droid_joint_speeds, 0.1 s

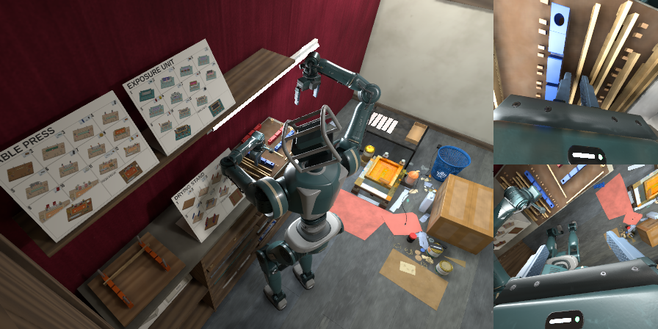R joints 163 35 -130 85 -38 108 -143, 372 -238 498, 0 0 -100, 0 -100 0, 110. L joints 78 5 -93 71 -99 82 -91, 489 -28 36, -1 0 -100, -39 92 0, 19. Torso joints 428. Base. Camera -561 701 1430, 57 -35 -74, -54 -84 -1

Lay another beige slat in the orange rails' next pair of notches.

[0.00, 0.00, 0.00, 0.00, 0.00, 0.00, 0.00, 0.00, -0.01, 0.00, -0.01, 0.01, -0.01, -0.01, 0.01, 0.83, 0.000, 0.000, 0.000, 0.00]
